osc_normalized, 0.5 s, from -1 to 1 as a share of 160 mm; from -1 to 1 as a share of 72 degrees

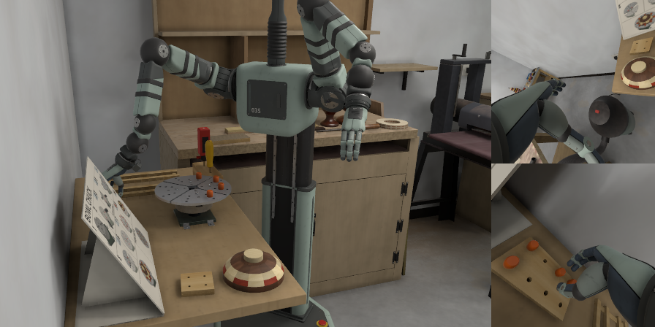R 486 -383 83, -2 1 -100, 61 -79 -1, 33, tips 13 16 104, 20 63 105, 6 62 105, -8 34 55. L 416 351 319, -1 1 -100, -98 -18 0, 81, tips 13 31 88, 18 -110 90, 4 -111 90, -11 -111 88. Base. Camera 1505 608 654, -85 -42 -32, -45 89 1

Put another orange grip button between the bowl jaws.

[0.055, -0.147, -0.110, 0.000, -0.004, 0.099, 0.17, 0.000, 0.000, 0.000, 0.000, 0.000, 0.000, 0.000, 0.000, 0.000, 0.000, 0.000, 0.000, 0.000, -0.002, 0.001, 0.000, 0.000, 0.000, -1.00, 0.000, 0.000, 0.000, 0.000, 0.000, 0.000, 0.000, 0.000, 0.000, 0.000, 0.000, 0.000, 0.000, 0.000, 0.000]
